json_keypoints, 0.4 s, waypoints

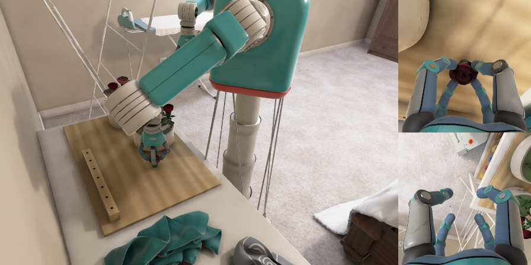R 303 -177 267, 0 0 -100, 93 36 0, 54, tips 0 -33 123, 34 0 123, 0 34 123, -33 0 123. L 293 252 61, 0 0 -100, -94 -33 0, 36, tips 0 23 122, 25 0 122, 0 -26 122, -25 0 123. Base. Camera -41 955 723, 19 -79 -58, -96 -26 4
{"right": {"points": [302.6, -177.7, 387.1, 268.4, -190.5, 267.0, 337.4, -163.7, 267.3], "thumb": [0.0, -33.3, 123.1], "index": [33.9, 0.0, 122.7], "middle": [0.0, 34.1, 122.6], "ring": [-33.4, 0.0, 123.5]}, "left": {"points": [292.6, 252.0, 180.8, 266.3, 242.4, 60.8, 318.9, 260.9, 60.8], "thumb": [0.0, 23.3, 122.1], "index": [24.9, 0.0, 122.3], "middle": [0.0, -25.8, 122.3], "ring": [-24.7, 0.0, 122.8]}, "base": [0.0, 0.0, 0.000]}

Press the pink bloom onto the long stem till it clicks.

{"right": {"points": [302.5, -177.8, 387.2, 268.4, -190.5, 267.1, 337.1, -163.8, 267.4], "thumb": [0.0, -32.5, 122.4], "index": [34.0, 0.0, 122.6], "middle": [0.0, 33.9, 122.6], "ring": [-33.3, 0.0, 123.5]}, "left": {"points": [297.8, 240.2, 255.5, 278.4, 232.9, 135.6, 317.4, 246.6, 135.5], "thumb": [0.0, 7.3, 115.1], "index": [1.8, 0.0, 111.3], "middle": [0.0, -1.8, 111.3], "ring": [0.3, 0.0, 110.8]}}
